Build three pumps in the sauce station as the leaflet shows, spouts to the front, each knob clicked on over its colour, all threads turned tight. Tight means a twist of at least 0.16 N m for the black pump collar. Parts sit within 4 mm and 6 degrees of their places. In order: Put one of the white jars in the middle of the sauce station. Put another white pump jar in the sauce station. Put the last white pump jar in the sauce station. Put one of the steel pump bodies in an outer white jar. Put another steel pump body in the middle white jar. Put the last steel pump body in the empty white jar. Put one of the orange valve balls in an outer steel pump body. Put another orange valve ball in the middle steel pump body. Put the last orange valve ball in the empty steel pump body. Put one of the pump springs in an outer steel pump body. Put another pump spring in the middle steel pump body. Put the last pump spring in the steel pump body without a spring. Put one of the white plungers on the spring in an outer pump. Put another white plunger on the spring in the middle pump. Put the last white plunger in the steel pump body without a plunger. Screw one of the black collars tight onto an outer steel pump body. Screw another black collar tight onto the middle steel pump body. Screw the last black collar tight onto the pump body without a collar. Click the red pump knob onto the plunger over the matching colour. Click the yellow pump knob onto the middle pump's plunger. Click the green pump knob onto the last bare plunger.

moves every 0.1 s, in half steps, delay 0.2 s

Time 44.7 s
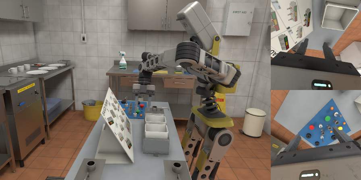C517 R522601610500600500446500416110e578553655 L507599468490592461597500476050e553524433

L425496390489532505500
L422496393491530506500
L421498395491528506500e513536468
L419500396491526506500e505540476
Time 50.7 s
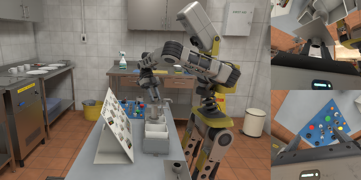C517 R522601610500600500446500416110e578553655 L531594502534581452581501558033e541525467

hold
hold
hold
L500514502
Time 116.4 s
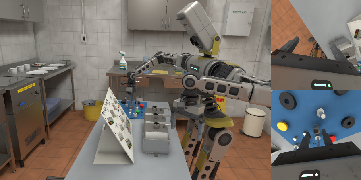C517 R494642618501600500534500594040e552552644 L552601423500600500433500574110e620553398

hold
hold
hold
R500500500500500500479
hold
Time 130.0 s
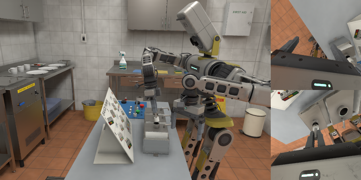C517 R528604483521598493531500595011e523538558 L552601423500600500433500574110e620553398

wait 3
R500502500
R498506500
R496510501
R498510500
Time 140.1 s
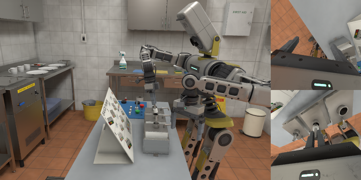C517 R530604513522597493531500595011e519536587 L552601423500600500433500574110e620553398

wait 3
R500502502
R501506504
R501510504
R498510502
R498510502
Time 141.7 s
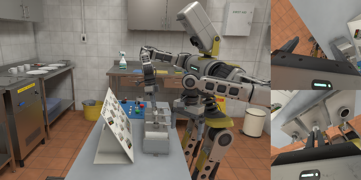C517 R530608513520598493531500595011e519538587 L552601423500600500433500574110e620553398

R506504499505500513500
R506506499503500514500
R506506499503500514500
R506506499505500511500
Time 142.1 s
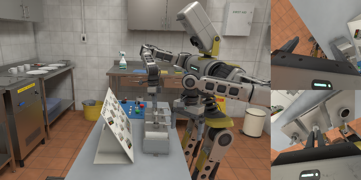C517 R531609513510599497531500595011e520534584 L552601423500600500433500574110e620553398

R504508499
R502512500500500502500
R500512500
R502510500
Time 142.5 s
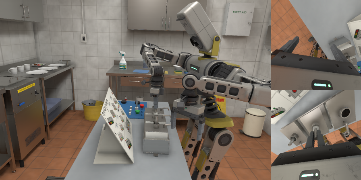C517 R532611513502600499531500595011e520532581 L552601423500600500433500574110e620553398

R502510500500500502500
R500512500
R500512500
R500510500
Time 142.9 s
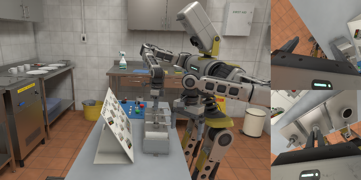C517 R532613513501600499531500595011e520533580 L552601423500600500433500574110e620553398

R500510500
R500512500500500502500
R500512500
R502510500
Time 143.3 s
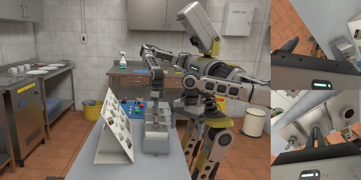C517 R532616513501600499531500595011e520535579 L552601423500600500433500574110e620553398

hold
R500502500500500500517
hold
hold
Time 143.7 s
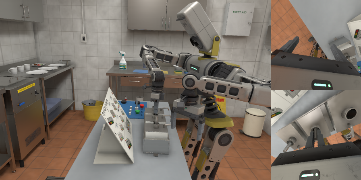C517 R533618513500600499531500595011e519536579 L552601423500600500433500574110e620553398

hold
hold
hold
R500476500
R500450500
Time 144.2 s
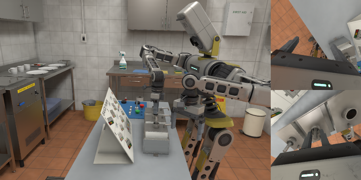C517 R533618513500600500531500595028e519536579 L552601423500600500433500574110e620553398

R500420502
R498404511
R488414546
R480440583
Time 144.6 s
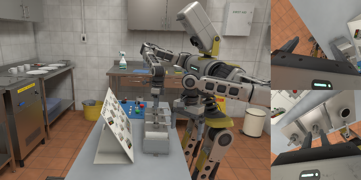C517 R533608513500600499531501595028e521531581 L552601423500600500433500574110e620553398

R475480606502502500500e523490610
R473512615502502500503e528508613
R472530617e533526616
R472538617500502500500e540536612
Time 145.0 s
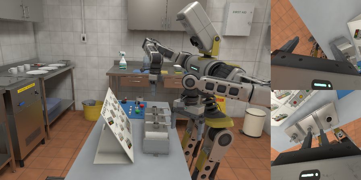C517 R529595528500600500532501595028e525525599 L552601423500600500433500574110e620553398

R471542615e548540604
R471542613e556540594
R471542613
R469544614502502500500
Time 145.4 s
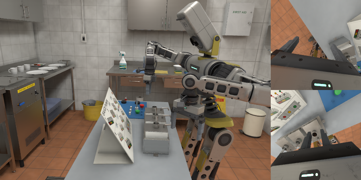C517 R523602554500600499533501594031e534532624 L552601423500600500433500574110e620553398

R466544612
R468544612
R468544612
R468544610
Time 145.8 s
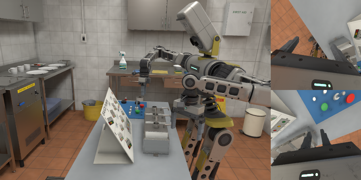C517 R516612578501600499533501594031e549541641 L552601423500600500433500574110e620553398

R470542603
R474538592
R479528568
R486518544502502502500
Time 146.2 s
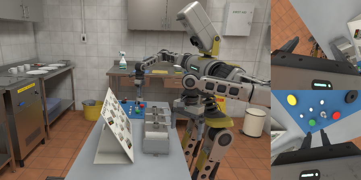C517 R509621602501600499534500594031e561548649 L552601423500600500433500574110e620553398

R493508522
hold
hold
hold
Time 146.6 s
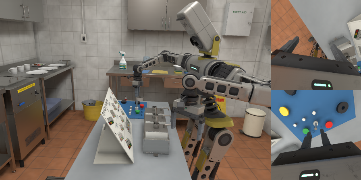C517 R506626613500600500534500594031e564550651 L552601423500600500433500574110e620553398

hold
R500520498
R500542498
R500558498
R500560500
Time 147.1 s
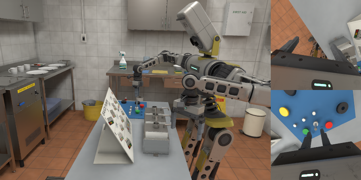C517 R506627613500600500534500594031e564550650 L552601423500600500433500574110e620553398

R500552500
R500538500
R500520500
hold
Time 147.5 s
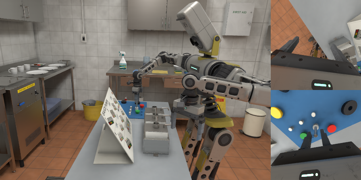C517 R506640613500600500534500594031e559552648 L552601423500600500433500574110e620553398

hold
R500500500498500500469
hold
R500500500500500500500
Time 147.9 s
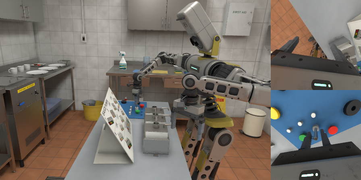C517 R506642613500600500534500594031e559552648 L552601423500600500433500574110e620553398

hold
hold
hold
R500476498
R502450491
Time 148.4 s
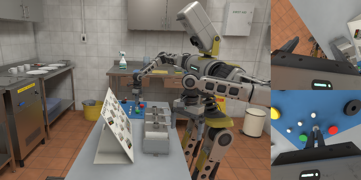C517 R506642613500600500534500594011e559553648 L552601423500600500433500574110e620553398

R513430466499500496500
R523420437499498494500
R528420418498498492500
R532422408496498491500
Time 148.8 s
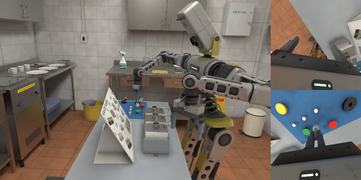C517 R508630608501600499534500594011e561551649 L552601423500600500433500574110e620553398

R537426401496498491500
R538432397496498491500e449466467
R538442391497498488500
R540450386497500488500
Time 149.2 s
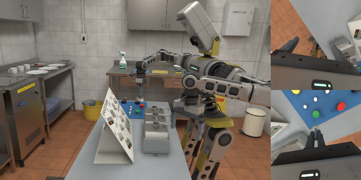C517 R515614587507600497533500595011e556547646 L552601423500600500433500574110e620553398

R541464384495500489500
R543476383493498489500
R540486386495498489500e435478421
R536492397496498491500e445480420
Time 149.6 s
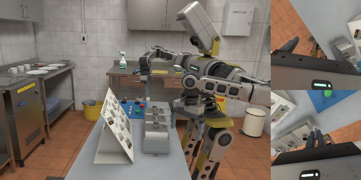C517 R524604563515599496532499595011e541540635 L552601423500600500433500574110e620553398

R526502424496500493500e461492439
R516512453
R505510478498500498500
R501504494
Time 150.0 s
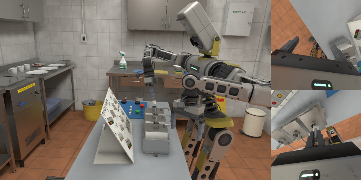C517 R531603543521598494531499595011e528537617 L552601423500600500433500574110e620553398

hold
R500500500
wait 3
R500502502
R500508502
R500510502
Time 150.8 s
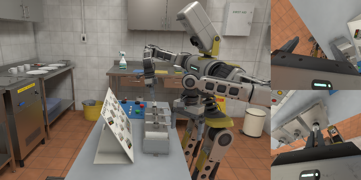C517 R531604542521597493531500595011e528537616 L552601423500600500433500574110e620553398

R500510502
R498510502
R498508502
R496506501
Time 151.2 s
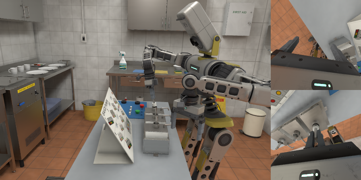C517 R531606543521597493531500595011e528538616 L552601423500600500433500574110e620553398

R498506500
R500508500500500502500
R502506500502500508500
R504504499503500512500
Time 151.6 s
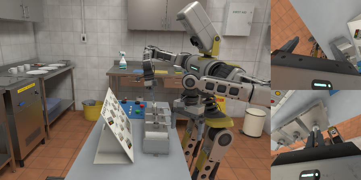C517 R531608543522597493531500595011e528539617 L552601423500600500433500574110e620553398

R503504497505500513500
R505506497505500513500
R506506499505500513500
R506506499503500514500
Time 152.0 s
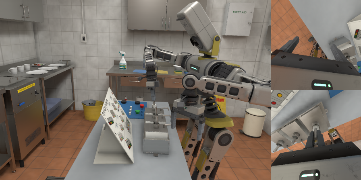C517 R532609542514599496531500595011e527538615 L552601423500600500433500574110e620553398

R506504499503500514500
R504506499502500510500
R504508499503500505500
R502512500
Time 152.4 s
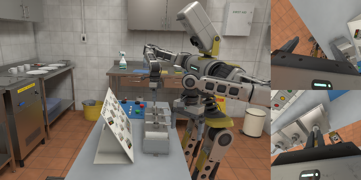C517 R533610542503600498531501595011e526536613 L552601423500600500433500574110e620553398

R500512500
R500512500
R502510500
R502510500500500502500
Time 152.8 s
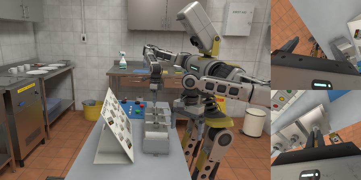C517 R533612542502600499531500595011e525536611 L552601423500600500433500574110e620553398

R500512500
R500512500
R500512500
R500510500500500502500e498498492
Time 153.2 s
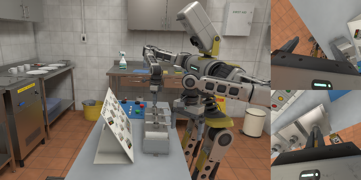C517 R534615542501600500531500595011e525537610 L552601423500600500433500574110e620553398

R500510500
R500508500
R500506500
R500502500500500500517
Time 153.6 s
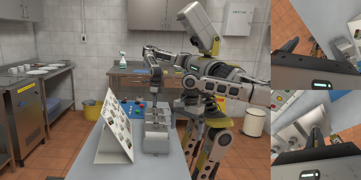C517 R534617542500600500531500595011e524538609 L552601423500600500433500574110e620553398

hold
hold
R500500500
hold
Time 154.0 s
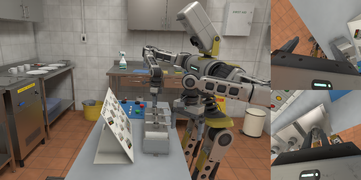C517 R534618542500600500531500595028e524538609 L552601423500600500433500574110e620553398

hold
R500474500
R498444500500498500500
R495416505500494500500
R485404516500482500500
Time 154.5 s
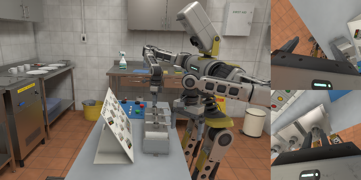C517 R534614542500600500531500595028e525537610 L552601423500600500433500574110e620553398

R456432543500454500500e530504561
R429476568500428500500
R416514583500414500500
R414536583502410500534
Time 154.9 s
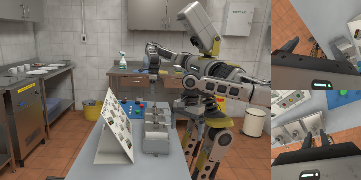C517 R527598548500600499506501600028e530532618 L552601422500600500433500574110e620553398

R416548583502410502500
R416552581500412502500
R416554583500412502500e520526526
R416554583500412502500e511520514
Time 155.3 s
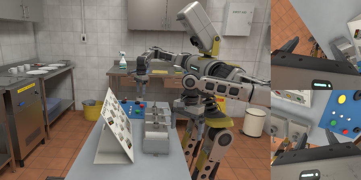C517 R507607568501600499437501578062e538543633 L552601423500600500433500574110e620553398

R416554581500412502500e503520505
R416554581500412502500
R418552580500414502500
R419552578500414502500
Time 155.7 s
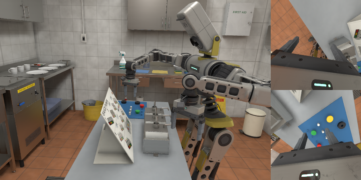C517 R491617584501600499405501531062e540547634 L552601423500600500433500574110e620553398

R420550574500416502500
R422550573500418502500
R427546566500426502500
R446534549502444502500
